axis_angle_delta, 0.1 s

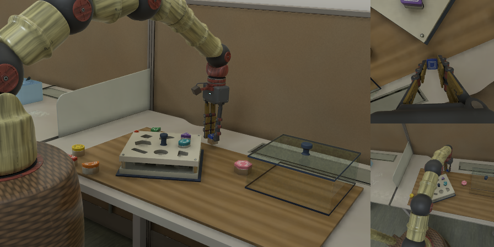R 798 213 60, 0 0 -100, 6 100 0, 29. Base. Camera -144 -891 564, 57 76 -31, 81 -58 4

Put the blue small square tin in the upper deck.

position: -0.7 0.2 3.1; rotation: 0.60 0.34 0.72 0.7; gripper: 2.3
base: 0.0 0.0 0.0
